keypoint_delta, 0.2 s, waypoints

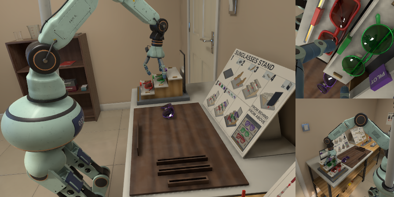R 6 340 1135, -17 98 -5, 98 18 6, 126, tips 0 -24 145, 82 47 140, -82 47 140. Base. Camera 473, -3 40 92, 100 9 0

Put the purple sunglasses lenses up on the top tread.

R491464489505500500496499499t500500500i500500500m500500500 B500500500
